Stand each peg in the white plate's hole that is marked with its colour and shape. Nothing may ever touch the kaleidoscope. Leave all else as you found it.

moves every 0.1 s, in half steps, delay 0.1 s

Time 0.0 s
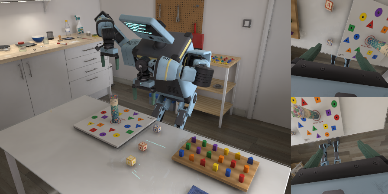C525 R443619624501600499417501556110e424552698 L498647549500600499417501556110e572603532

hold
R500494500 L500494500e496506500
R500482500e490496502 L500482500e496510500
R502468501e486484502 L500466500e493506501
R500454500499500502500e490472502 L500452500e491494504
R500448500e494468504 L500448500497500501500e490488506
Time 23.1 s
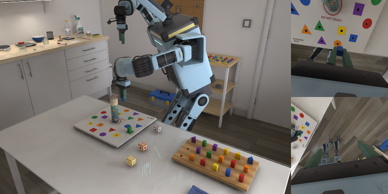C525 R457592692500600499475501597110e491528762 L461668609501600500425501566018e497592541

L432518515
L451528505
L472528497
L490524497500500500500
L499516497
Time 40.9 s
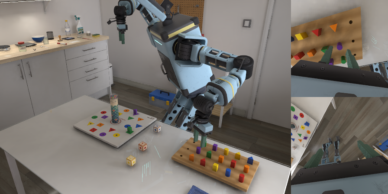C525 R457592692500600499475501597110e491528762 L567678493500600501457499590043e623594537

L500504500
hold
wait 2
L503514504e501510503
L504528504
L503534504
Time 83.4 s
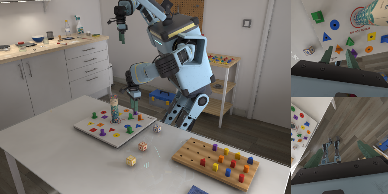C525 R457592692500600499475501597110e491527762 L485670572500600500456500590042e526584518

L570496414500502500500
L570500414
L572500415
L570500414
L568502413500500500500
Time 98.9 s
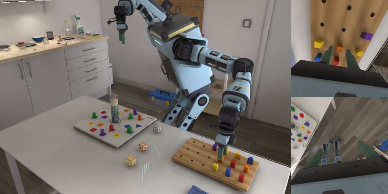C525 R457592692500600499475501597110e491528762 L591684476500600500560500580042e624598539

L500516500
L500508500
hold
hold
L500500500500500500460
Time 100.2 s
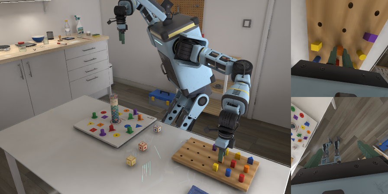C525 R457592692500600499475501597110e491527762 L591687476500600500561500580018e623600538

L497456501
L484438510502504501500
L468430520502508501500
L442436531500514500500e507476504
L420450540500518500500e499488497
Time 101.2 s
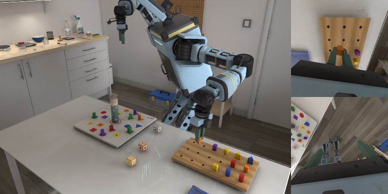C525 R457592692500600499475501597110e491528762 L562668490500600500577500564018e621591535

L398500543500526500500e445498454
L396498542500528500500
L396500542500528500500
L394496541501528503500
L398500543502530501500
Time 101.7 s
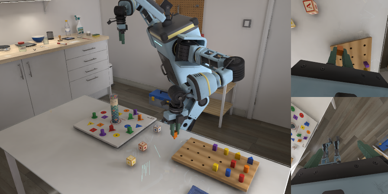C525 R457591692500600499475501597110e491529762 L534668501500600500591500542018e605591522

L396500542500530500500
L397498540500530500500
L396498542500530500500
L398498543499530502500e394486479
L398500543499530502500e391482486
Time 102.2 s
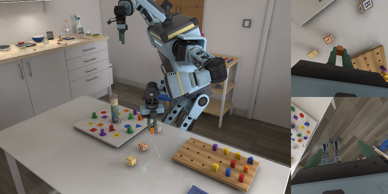C525 R457592692500600499475501597110e491529762 L506668513501600500599499515018e579588512

L396498542499530502500e386480495
L400500544500528500500e389490503
L399496546499528502500e392492511
L400500548499528502500
L399498550499528502500
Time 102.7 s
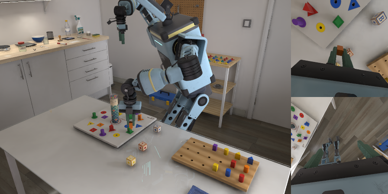C525 R457592692500600499475501597110e490528762 L479668524500600500599500488018e549584511

L400498553500528500500
L402498554502526501500
L404500557501526503500
L407498561499524502500e409502553
L412498568499524502500e412502559
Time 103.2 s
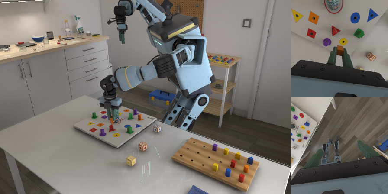C525 R457592692500600499475501597110e491528762 L452668539500600500593500463018e522585520

L417500572499522502500e420508563
L434508574500520500500e432512560
L451512572500516500500
L471518562499510502500
L486526547
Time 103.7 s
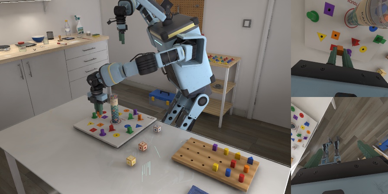C525 R457592692500600499475501597110e490528762 L432669558500600500584500446018e501588536

L494528526
L498524508
L500514500
hold
L500500500
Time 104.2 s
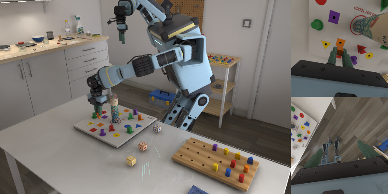C525 R457592692500600499475501597110e490528762 L430675564500600500583500444018e498591540

hold
hold
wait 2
L503514499
L505528498
L505536498
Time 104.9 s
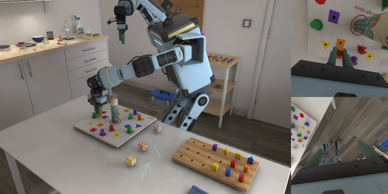C525 R457592692500600499475501597110e491528762 L430677564500600500583500444018e498592541

L502534496
L501530498
L500524500e496508509
L500520500
L500520500
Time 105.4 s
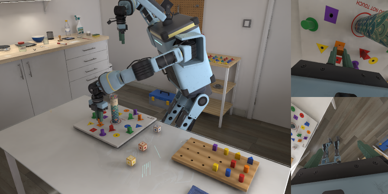C525 R457591692500600499475501597110e491528762 L431685564500600500583500444018e497597542

L500522500
L500518500
L500510500
hold
hold
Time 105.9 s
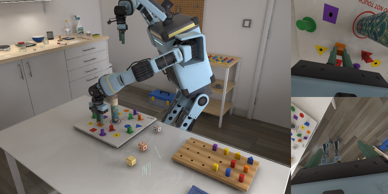C525 R457592692500600499475501597110e491527762 L431689564500600500583500444018e497599543

hold
L500506500500500500524
hold
hold
hold
hold
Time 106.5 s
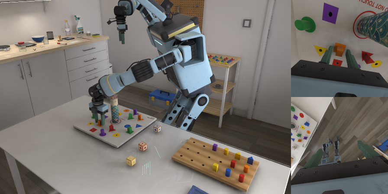C525 R457592692500600499475501597110e490528762 L431690564500600500583500444042e497599544

hold
L501480498
L500456496
L501434489
L504424479e513454475
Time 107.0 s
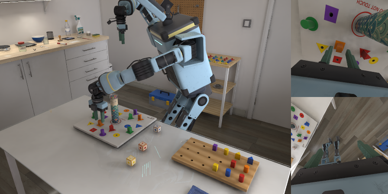C525 R457592692500600499475501597110e491528762 L431683563499600500583500444042e497597542

L512420459501494498500e524450465
L525426441501488498500e538456454
L545442428501482498500e557464444
L564462425500478500500e571474439
L578484429500478500500e580484439
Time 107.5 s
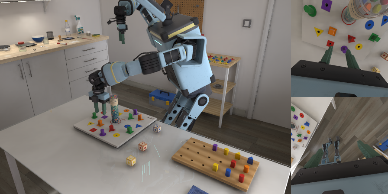C525 R457592692500600499475501597110e491528762 L438665549500600500588500453042e506585531

L585494433500476500500e584490444
L592504441501476498500e588494450
L593498444501474498500
L596502447501474498500
L595502449501474498500
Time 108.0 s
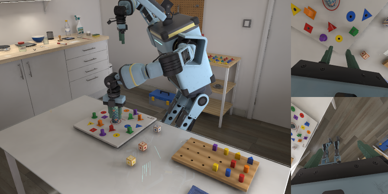C525 R457592692500600499475501597110e491527762 L462663532500600500597500475042e530582516

L597502450501472498500
L598502451500472500500
L599502453500472500500
L599500453501470498500
L597500453501470498500
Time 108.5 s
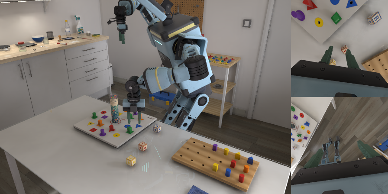C525 R457592692500600499475501597110e490528762 L489664519499600500600501501042e559585510

L597502453501472498500
L599502453501472498500
L599502453500470500500e598520527
L598502451500470500500e593522533
L597502450501472498500e588522535
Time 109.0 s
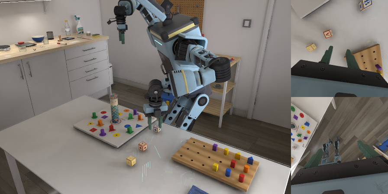C525 R457592692500600499475501597110e490528762 L515664507500600500596500528042e587588514

L595500449500472500500e578516537
L595502449500472500500e570512539
L594500446500472500500e560506537
L597502445501472498500e552506535
L591500443500472500500e546508534
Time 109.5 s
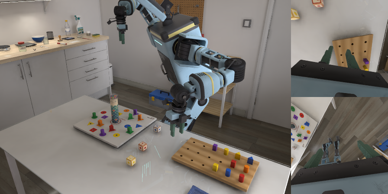C525 R457592692500600499475501597110e490528762 L541664493499600501585500552042e608593524

L590502440498474499500e537508529
L588500436498476499500e525508521
L587500434500476500500
L583508432500476500500
L577518431500478500500
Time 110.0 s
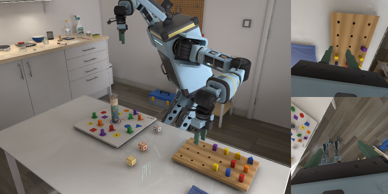C525 R457592692500600499475501597110e491528762 L566664476499600501570500571042e617594531

L563532437498482499500e486512488
L548546448499484497500
L529552463498490499500
L517550479498496499500
L506540492
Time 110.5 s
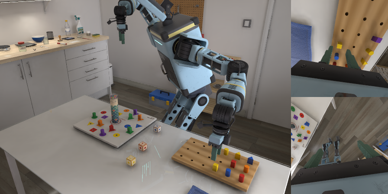C525 R457592692500600499475501597110e491528762 L580674463500600501560500580042e613597529

L501526498
L498512499
L500504500
hold
hold
hold
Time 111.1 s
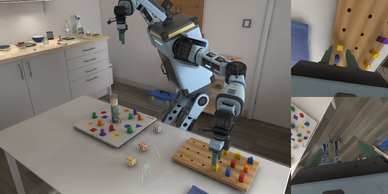C525 R457592692500600499475501597110e491528762 L580679462500600500560500580042e611598527

L504514502
L505526503
L504530502
L500530500
L500524500
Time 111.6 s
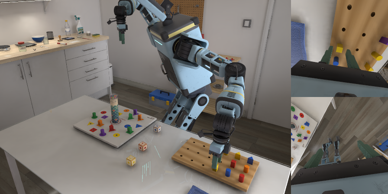C525 R457592692500600499475501597110e491528762 L581685462500600500560500580042e610600527

L498516499
L500508500
hold
hold
L500500500500500500460
L500500500500500500460
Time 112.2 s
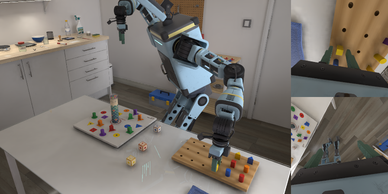C525 R457592692500600499475501597110e491528762 L581688462500600500560500580042e609601527

L500500500500500500465
hold
hold
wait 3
L500478500e510496507
L498454504e519490512
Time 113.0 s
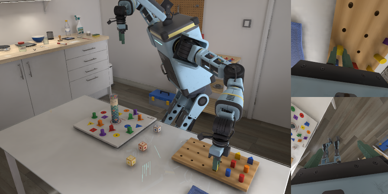C525 R457592692500600499475501597110e491528762 L581688462500600500560500580018e609601527

L488438514500498500500e526480515
Re502498501 L476432530500492500500e528478516
L456438552503486499500e530480521
L443450570503482499500e526484520
L436470580503480499500e521492517
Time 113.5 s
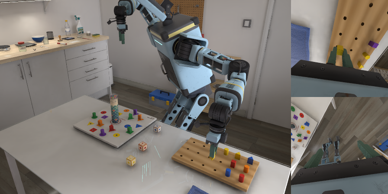C525 R457592692500600499475501597110e491527761 L575672469500600500555500583018e616596531

L432486587502478501500e513496511
L431494589502476501500e506498505
L431500593503474499500e500500500
L432502591503474499500e494504495
L434502592503474499500e487504489
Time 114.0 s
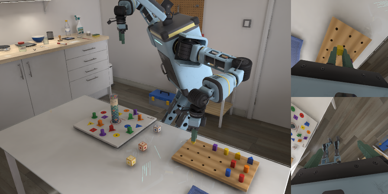C525 R457592692500600499475501597110e491527761 L557668491500600500536500593018e619595534

L434500592502472501500e483504485
Re499502502 L437500591500472500500e475506479
L435500590501472498500e468504471
L437502591503470499500e456502467
L435496590502470501500e445496462
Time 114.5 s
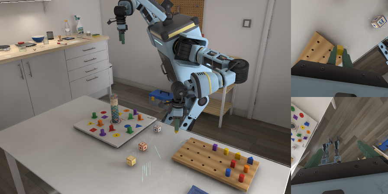C525 R457592692500600499475501597110e490528762 L539668516501600500512500599018e613596529

L437500591501470498500e424484451
L436498589501470498500e402468445
L436500589500470500500e387464448
L435500590500470500500
L432500591500470500500
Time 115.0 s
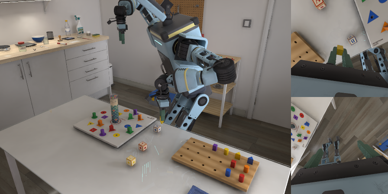C525 R457592692500600499475501597110e491528762 L522668541500600500484501599018e591590515

L431500589500470500500
L432498587502470501500
L429498588502470501500e351484508
L428498587500472500500e351486522
L427498584500474500500e360492535
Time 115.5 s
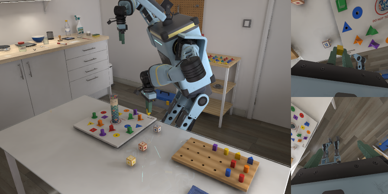C525 R457592692500600499475501597110e490528762 L503668565500600500458500591018e551586511

L425500583500474500500e373500544
L422498580500474500500e385502552
L419498578502474501500e394502559
L415500572502476501500
L411500563502480501500
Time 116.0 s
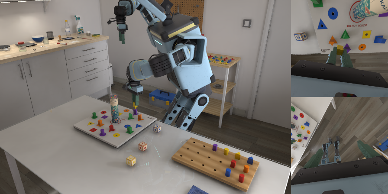C525 R457592692500600499475501597110e490528762 L482668587501600500437500578018e516585523

L411504547500482500500
L417512532499484502500
L430520514501490503500
L450526502e479512525
L473528496
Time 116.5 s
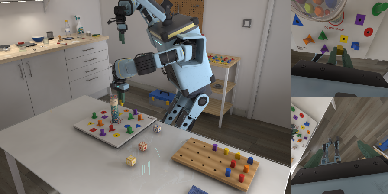C525 R457592692500600499475501597110e490528762 L460670598500600500426500567018e500589538

L490522497499500502500
L498514499
hold
hold
hold
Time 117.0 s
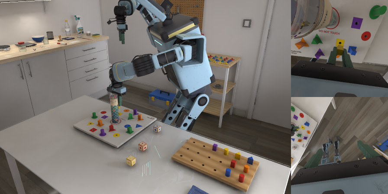C525 R457592692500600499475501597110e490528762 L456675598500600500426500567018e498591540

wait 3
L499522502
L498542504
L498548504
L499538502
L500530500
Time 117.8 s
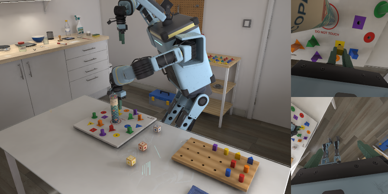C525 R457592692500600499475501597110e490528762 L456683598500600500426500567018e497595541

L500522500
L500518500
L499520497
L498512499
hold
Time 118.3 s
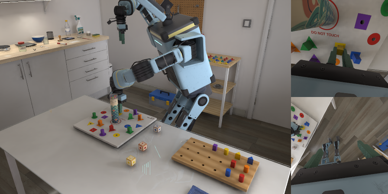C525 R457592692500600499475501597110e491528762 L456688599500600500426500567018e497599543

hold
hold
L499506497500498500524
hold
hold
hold
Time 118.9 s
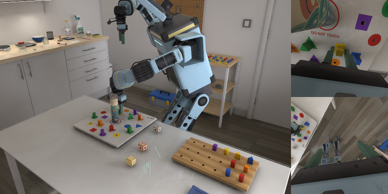C525 R457592692500600499475501597110e490528762 L456689598500600500425500566041e497599543

hold
hold
hold
L499480502e499482497
L501456503e501468494
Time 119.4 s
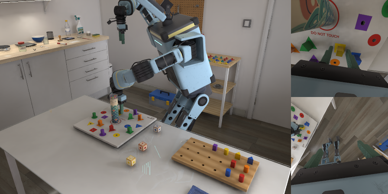C525 R457592692500600499475501597110e490528762 L456689598500600500425500566042e497599543

L505434512e499460493
L515426519e503460490
L537424516497492501500e508458484
L558426504496484503500e521456472
L573448474495478502500e538468456
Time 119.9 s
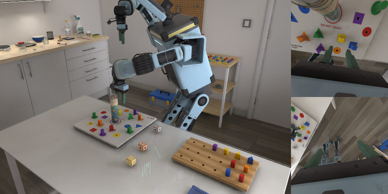C525 R457592692500600499475501597110e491528762 L461670601499600499422500563042e498589540

L578468443495476502500e560476438
L577488422495474502500e577490431
L573496416495472502500e584494435
L572502415493470501500e588498441
L572502415492470503500e594500446
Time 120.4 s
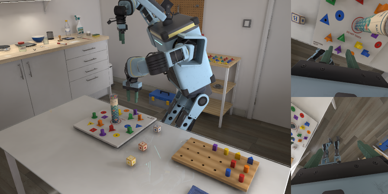C525 R457592692500600499475501597110e491528762 L481664584497600494410500543042e515583525

L571500412492468503500
L572502413493468501500
L571502412491468500500
L572502413491468500500
L574500414491466500500
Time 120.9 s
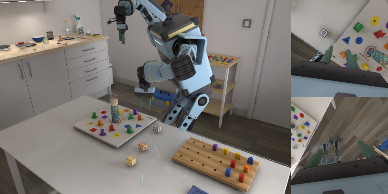C525 R457592692500600499475501597110e490528762 L501664561498599486401500514042e544585512

L573500416491466500500
L575502417491466500500
L577502418490466497500
L578500420490466497500e620512529
L580500421490466497500e618516537
